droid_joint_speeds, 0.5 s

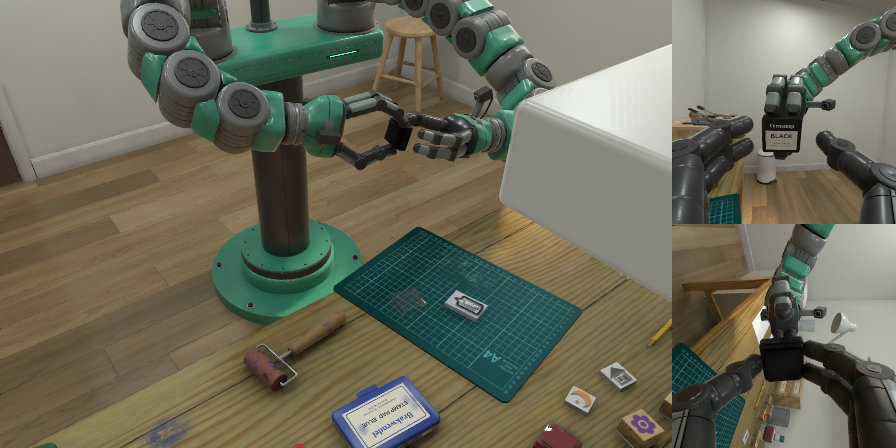R joints 19 21 2 16 72 29 -129, 774 -147 189, 23 94 -24, 4 24 97, 34, tips 0 -27 145, 12 25 147, -12 23 146. L joints -17 31 13 8 96 37 -30, 776 -111 182, -9 -96 26, -100 9 0, 58, tips 0 39 145, 12 -36 146, -12 -36 146. Camera 1387 -609 579, -69 41 -60, 51 86 -1

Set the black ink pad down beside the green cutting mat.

[0.14, 0.02, -0.27, -0.15, -0.47, -0.11, 0.46, 0.85, 0.000, 0.000, 0.000, 0.000, 0.000, 0.000, 0.000, 0.000, 0.000, 0.18, -0.12, 0.07, 0.17, -0.23, -0.05, -0.43, 0.52, 0.000, -0.002, 0.000, 0.000, 0.000, 0.000, 0.000, 0.000, 0.000]
